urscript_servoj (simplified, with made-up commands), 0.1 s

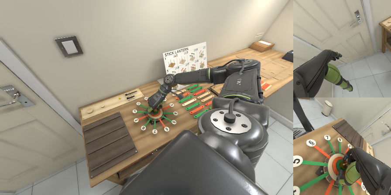R joints 68 82 -99 100 125 -51 -88, 344 -354 32, 0 0 -100, 13 99 0, 19, tips 16 23 107, 17 71 107, 6 43 74, -10 40 66, -22 39 60. L joints -25 73 70 113 86 -99 8, 323 493 345, 0 0 -100, -100 0 0, 96, tips 15 12 123, 21 -106 124, 4 -106 125, -13 -107 122, -28 -104 102. Torso joints 445. Base. Head -41 48. Camera 79 -52 607, 51 -44 -74, -66 -75 0
right: servoj([1.1954, 1.4278, -1.7229, 1.7376, 2.1801, -0.8868, -1.5318])
right: rq_move(204)
right: set_thumb([0.016, 0.023, 0.107])
right: set_index([0.017, 0.071, 0.107])
right: set_middle([0.006, 0.043, 0.074])
right: set_ring([-0.010, 0.040, 0.066])
right: set_little([-0.022, 0.039, 0.060])
left: servoj([-0.4318, 1.2828, 1.2161, 1.9807, 1.4953, -1.7354, 0.1405])
left: rq_move(0)
left: set_thumb([0.015, 0.012, 0.123])
left: set_index([0.021, -0.106, 0.124])
left: set_middle([0.004, -0.106, 0.125])
left: set_ring([-0.013, -0.107, 0.122])
left: set_little([-0.028, -0.104, 0.102])
set_torso([0.445])
set_base([0.000, 0.000, 0.0000])
set_head([-0.7167, 0.8367])

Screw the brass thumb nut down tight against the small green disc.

right: servoj([1.2357, 1.2824, -1.7146, 1.5957, 2.1578, -1.2099, -1.8653])
right: set_little([-0.021, 0.039, 0.060])
left: servoj([-0.4324, 1.2813, 1.2155, 1.9814, 1.4945, -1.7347, 0.1397])
set_base([0.000, 0.000, -0.0003])
